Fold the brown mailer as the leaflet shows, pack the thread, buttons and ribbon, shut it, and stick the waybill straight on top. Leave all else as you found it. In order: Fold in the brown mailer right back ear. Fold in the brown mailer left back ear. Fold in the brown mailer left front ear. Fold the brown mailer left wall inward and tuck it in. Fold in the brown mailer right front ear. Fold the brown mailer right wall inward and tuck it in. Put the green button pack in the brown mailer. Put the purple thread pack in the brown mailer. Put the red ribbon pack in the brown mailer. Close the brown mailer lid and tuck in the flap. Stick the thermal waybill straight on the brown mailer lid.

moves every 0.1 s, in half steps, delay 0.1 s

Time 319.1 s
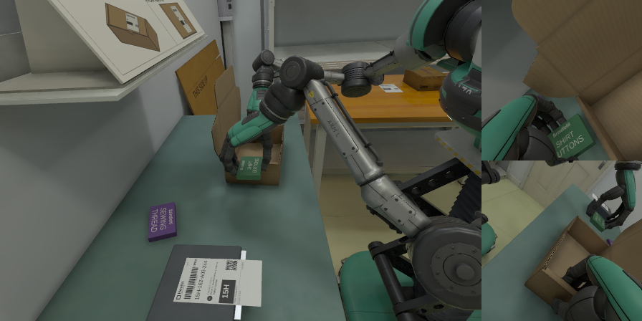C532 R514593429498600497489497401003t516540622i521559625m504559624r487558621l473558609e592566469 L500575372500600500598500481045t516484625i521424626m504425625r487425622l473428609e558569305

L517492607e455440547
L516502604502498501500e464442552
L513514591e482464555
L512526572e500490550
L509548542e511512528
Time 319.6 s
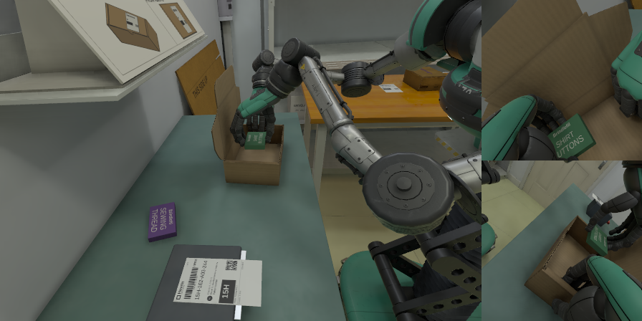C532 R513593429498600497489497401003t516540622i521559625m504559624r487558621l473558609e592566469 L504576399500600499599500483045t516484625i521424626m504425625r487425622l473428609e551558319

L503564518e515524504
L501568502e514526494
L502560499
L501542498
L500526500t499486498i499507499m500505499
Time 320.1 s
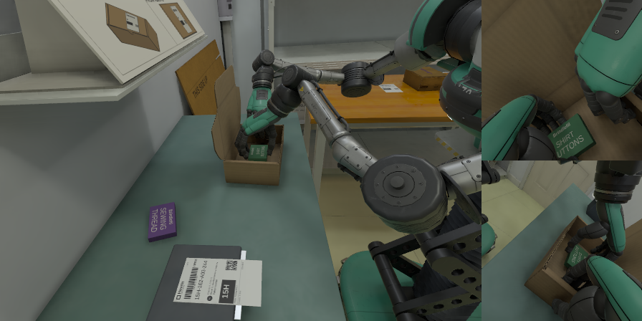C532 R513593429498600497489497401003t516540622i521559625m504559624r487558621l473558609e592565469 L505592403500600500598500483045t516485625i521424626m504425625r487425622l473428609e555564318

L500510500t500495500i500502500m500502500r500501500
Lt500501500i500499500m500499500r500499500l500499500
Lt500501500r500498500l500498500
Rt500527485r500497499l499500500 Lt500501500i500498500m500498500r500497500l500497500
Lt500502500i500497500m500497500r500497500l500497500
Lt500505500i500493500m500493500r500493500l500493500
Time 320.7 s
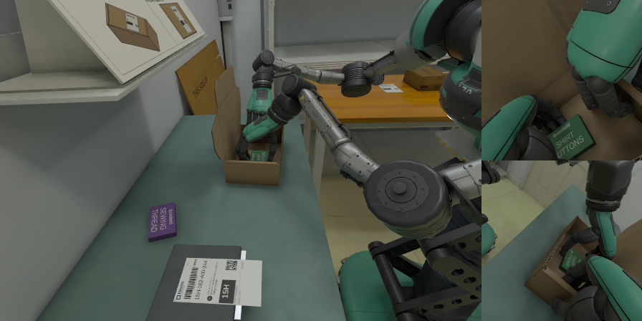C532 R514593429498600497489497401003t516540622i520559625m504559624r487558621l472558609e592565469 L505594403500600500598501483049t516487625i521423626m504423625r487423622l473426609e555564318

Rl501499500 Lt500507500i500489500m500489500r500491500l500489500
Lt500504500i500489500m500489500
Li500492499
Li500499500m500495500l500498500
Lt499500500i500503500l500498500
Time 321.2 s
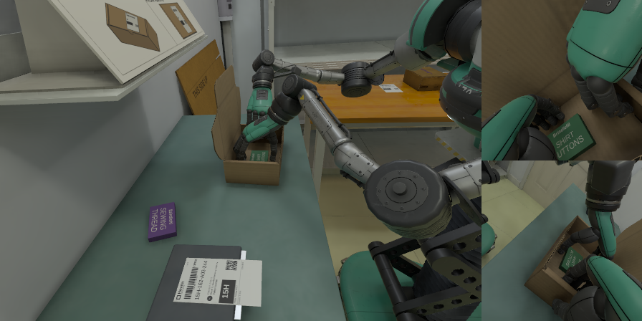C532 R514593429498600497489497401003t516540622i520559625m504559624r487558621l473558609e592565469 L505594403500600500598500483067t516493625i521410625m504411625r487413622l473414609e555564318

Lm501498500l500498500
Rt500527486l499499500 Lm501500500l500498500
Li500501500
Lm500502500
hold
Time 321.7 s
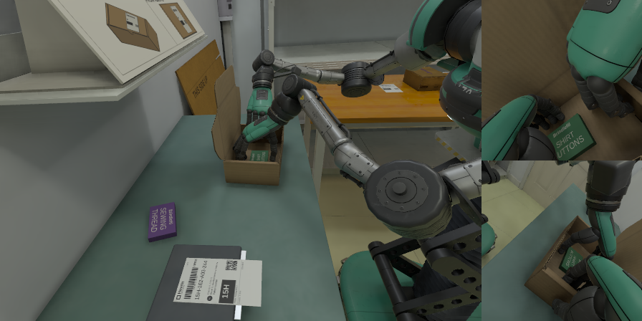C532 R514593429498600497489497401003t516540622i520559625m504559624r487558621l472557609e592565469 L505594403500600500598500483066t515493625i521414625m504410625r487413622l473411609e555564318

Rl499501500 L500498500m500503501
L500482500
L500460500m500503500
Rl502499500 L500434500
L499420498m500501500
L497426480
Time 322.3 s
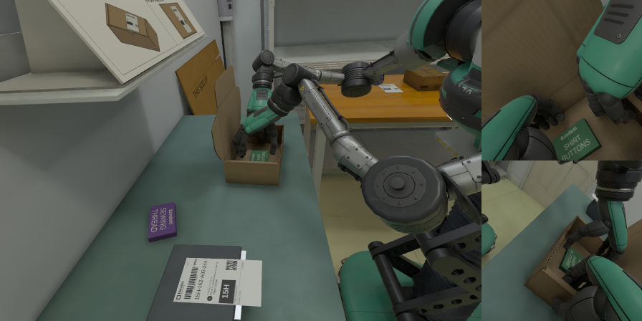C532 R514593429498600497489497401003t516540622i520559625m504559624r487558621l472558609e592565469 L505583403500600500598501483064t515493625i521414625m504414625r487413622l473411609e552560320

L497444460t500504500i500496500m500495500r500496500l500497499e483478472
L496470434t500506500i500494500m500493500r500494500l500495498e480478438
L495488417e484476412
Rl499499500 L494496407499498498500e494480407
L492498406499496498500e505492412
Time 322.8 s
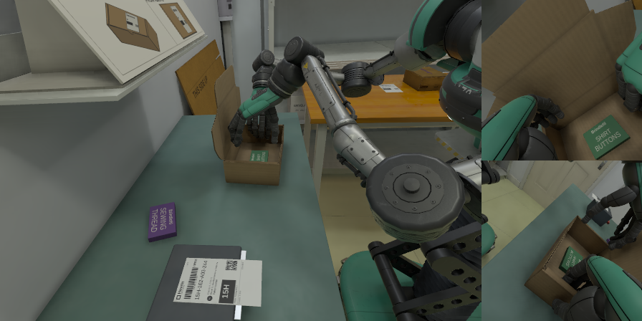C532 R513593429498600497489497401003t516540622i520559625m504559624r487558621l473558609e592565469 L504573387499600500599501483076t515498625i521408626m504408626r487408622l473408608e549555302

L487502409501492498500e514502423
Rl500501500 L482506410501486498500e518504432
L476506410498482499500
L471510413498478499500
Rl501499500 L463512420500476500500
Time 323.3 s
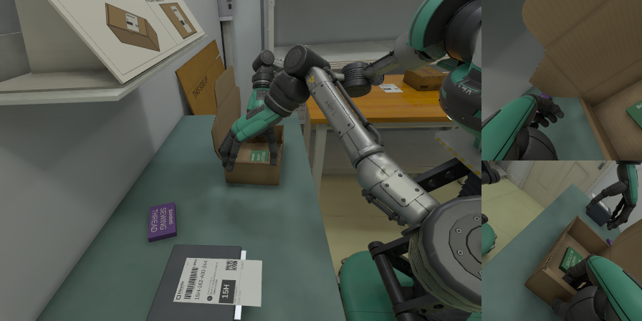C532 R513593429498600497489497401003t516540622i520559625m504559624r487558621l472558609e592566469 L499574363500600500600500495076t515499625i521408626m504407626r487407622l473408608e553555284

L454514428500476500500
L439518445498478499500
L426522462498478499500
L417524470500478500500
L414524475499478502500e481486530
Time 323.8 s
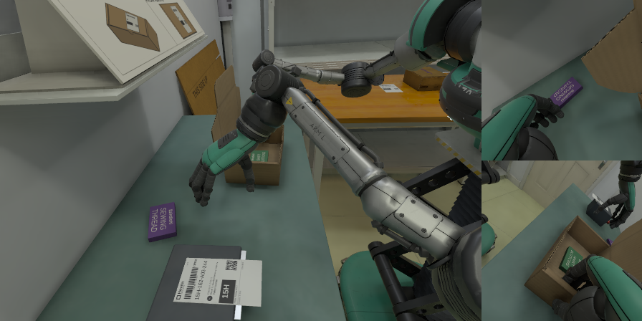C532 R514593429498600497489497401003t516540622i520559625m504559624r487558621l473558609e592566469 L485578348501600500599499514077t515499625i521408626m504407626r487407622l473408608e554555282

L413520485499484502500
L411518497499490502500
Rl499500500 L410518507
L413516512
L430512511
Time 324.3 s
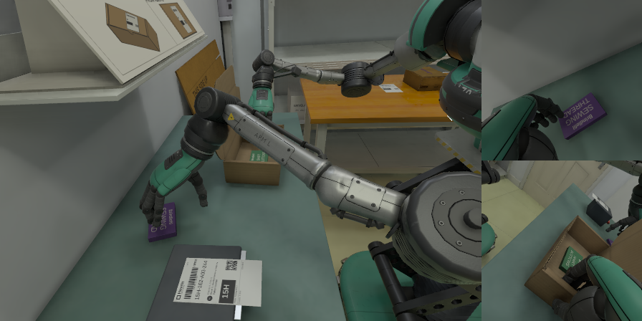C532 R514593429498600497489497401003t516540622i520559625m504559624r487558621l472558610e592566469 L459585345502600500596498527077t515499625i521408626m504407626r487407622l473408608e546549299

L450508508
L474504505
L491500504
hold
hold
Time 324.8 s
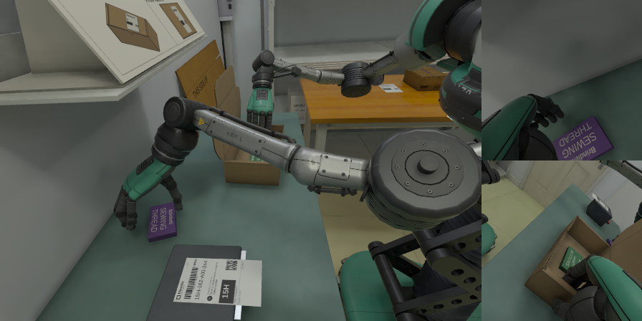C532 R513593429498600497489497401003t516540622i520559625m504559624r487558621l472558610e592566469 L450587346501600500596499527077t515499625i521408626m504407626r487407622l473408608e545546305

hold
hold
L501508502
L501518504499502502500
L503528505500504500500
L503534505500504500500
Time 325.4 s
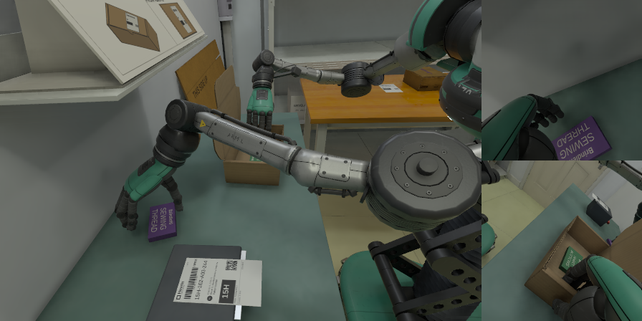C532 R513593429498600497489497401003t516540622i520559625m504559624r487558621l472558610e592566469 L450589347500600500597500526077t515499625i521408626m504407626r487407622l473408608e545547306

L501530504
L499520502
L500510500
hold
hold
